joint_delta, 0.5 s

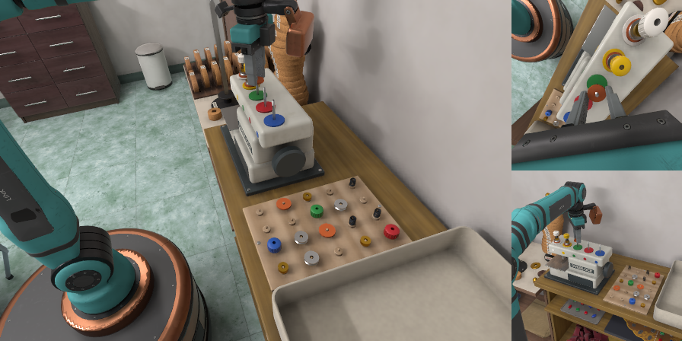R joints 5 -5 99 0 85 51, 606 -47 221, 0 0 -100, 83 56 0, 32. Camera 300 -634 530, 32 67 -67, 87 -49 -8

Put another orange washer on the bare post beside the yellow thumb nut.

R500501537499462501468
